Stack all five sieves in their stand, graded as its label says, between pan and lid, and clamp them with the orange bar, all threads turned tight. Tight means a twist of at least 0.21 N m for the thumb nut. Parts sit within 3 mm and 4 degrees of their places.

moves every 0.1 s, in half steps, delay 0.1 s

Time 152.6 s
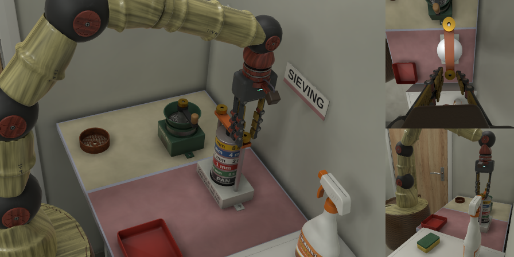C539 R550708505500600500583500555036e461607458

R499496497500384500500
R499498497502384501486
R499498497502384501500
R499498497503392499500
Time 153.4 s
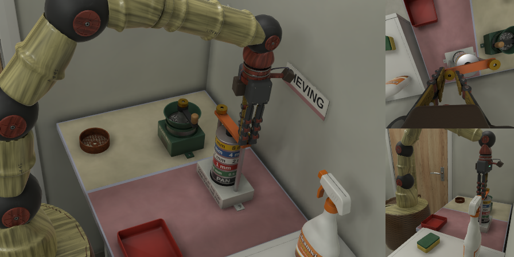C539 R550708505500600500473500596028e461607458

hold
hold
R498496495500548500500
R498496495500594500500
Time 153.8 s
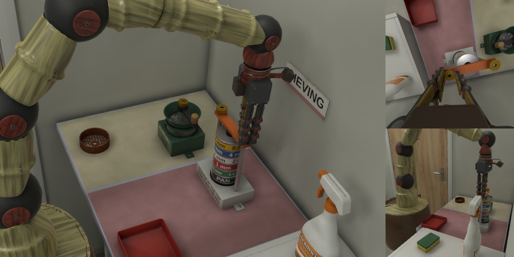C539 R550708505500600501476500597027e460606458

R498498495500614500500
R498498495499616502500
R498496495499618502500
R498496495499618502500
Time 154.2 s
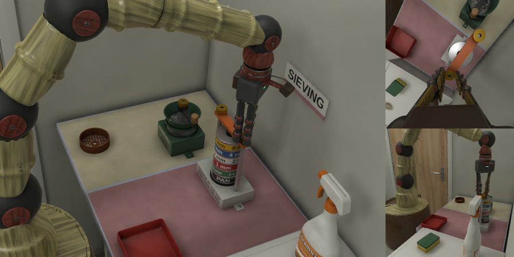C539 R550708505500600501553499585027e460606458

R498496495497618501500
R498496495497618501500
R498496495500618500500
R498496495500618500500
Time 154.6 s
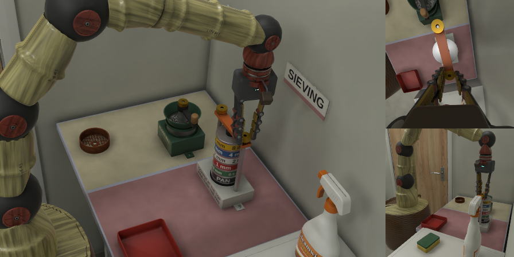C539 R550708505500600500599500517027e460606458

R498498495499618502500
R497498497499618502500
R497498497499618502500
R497498497500618500500
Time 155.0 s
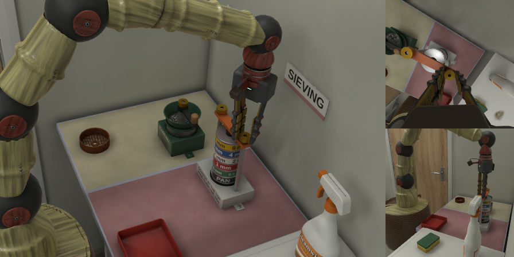C539 R550708505500600500579500438027e460606458

R497498497500618500500
R497498497500618500500
R497496497499618502500
R497496497499616502500
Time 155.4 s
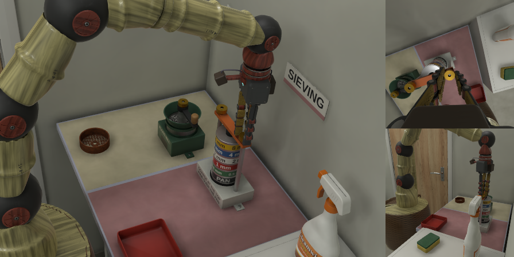C539 R550708505500600500506500400027e460606458

R497496497500616500500
R497496497500616500500
R499498497500616500500
R499498497500616500500
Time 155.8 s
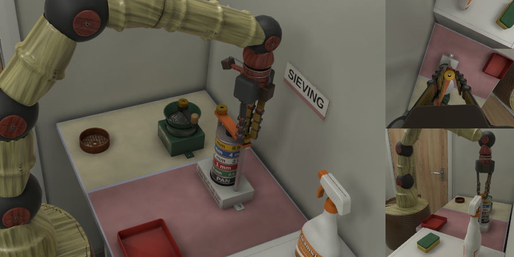C539 R550708505500600501430500429027e460606458

R499498497500616500500
R499498497500616500500
R499498497499616502500
R500498496499616502510
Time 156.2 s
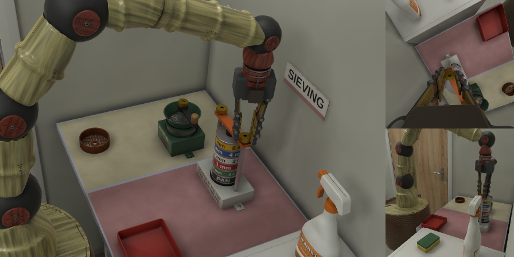C539 R550708505500600501400500505027e461606458

R500498496500616500509
R498498495498608499500
R498498495500570500500
hold
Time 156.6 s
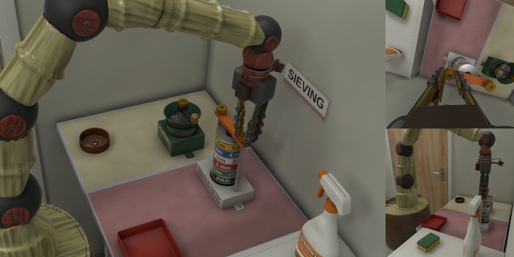C539 R550708505500600500433500574029e461606458

R499496497500504500500
hold
hold
hold
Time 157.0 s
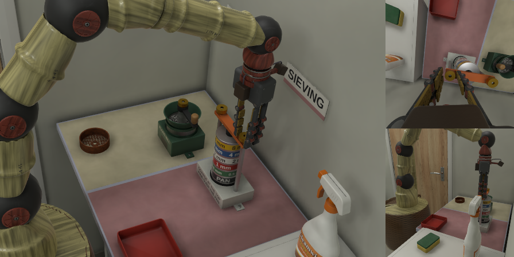C539 R550708505500600500437500577036e461606458

hold
R499496497500454500500
R499496497500406500500
R498496499500386500500
R498496499500384500500
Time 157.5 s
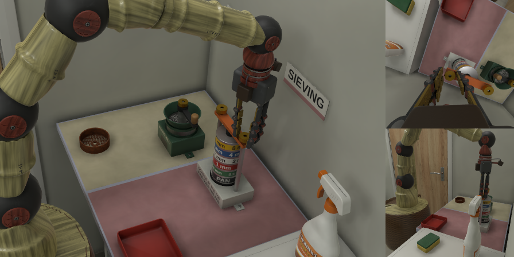C539 R550708505500600500415500553036e461607458

R499496497502384501500
R499498497502384501500
R499498497500384500500
R499498497500384500500
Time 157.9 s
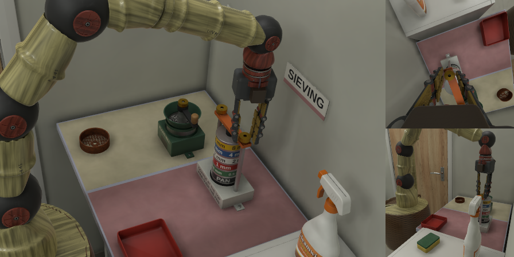C539 R550708505500600500404500473036e461607458

R499496497500384500500
R499496497502386501500
R499496497502386501500
R499496497500384500500
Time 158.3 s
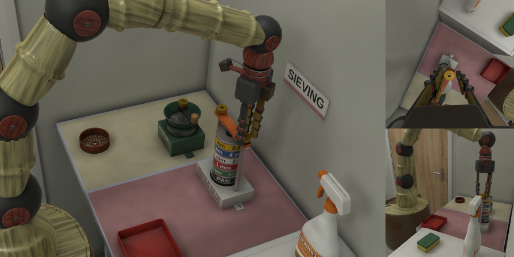C539 R550708505500600500456500410036e461607458

R499498497500384500500
R498498499500384500500
R499498497502384501500
R499496497502384501500
